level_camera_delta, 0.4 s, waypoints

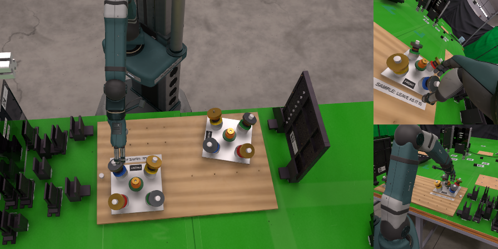R -157 1311 601, 4 99 -11, -4 -11 -99, 68, tips 15 5 125, 21 88 126, 4 88 126. Base. Camera 1448, 5 88 48, 100 -6 0

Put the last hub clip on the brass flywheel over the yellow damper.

R423534453510510503499t500500500i500500500m500500500 B500500500
